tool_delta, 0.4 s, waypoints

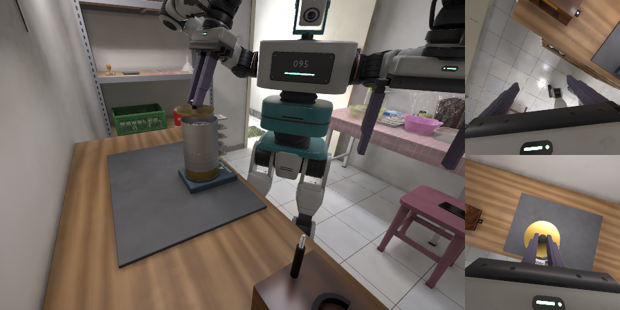R -93 124 539, -30 92 -24, -61 1 79, 21. L 328 173 353, 0 100 0, -93 0 37, 128. Base. Camera 384, 1 46 89, 100 -2 0

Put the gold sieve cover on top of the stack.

R479510503499499500479 L500500500 B500500500
